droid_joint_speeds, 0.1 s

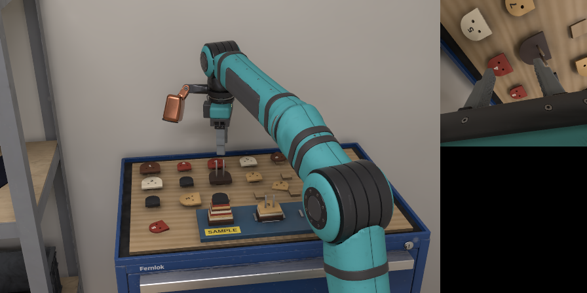R joints -37 16 70 0 94 -63, 663 455 95, 0 0 -100, -99 -17 0, 59. Base. Camera -551 118 705, 86 24 -44, 27 -96 -1

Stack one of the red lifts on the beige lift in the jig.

[0.00, 0.08, -0.01, 0.04, -0.12, -0.40, 0.46, 0.000, 0.000, 0.00]
